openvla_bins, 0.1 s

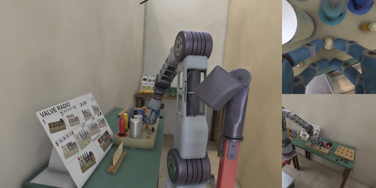R 54 163 1068, -25 92 29, 49 -14 86, 15, tips 18 -16 146, 18 15 146, -18 9 144, -18 -6 144. Base. Camera 426, 4 -98 -18

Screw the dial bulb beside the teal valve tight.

128 127 131 130 89 121 39 128 127 128 128 129 128 128 129 128 128 127 128 128 128 128
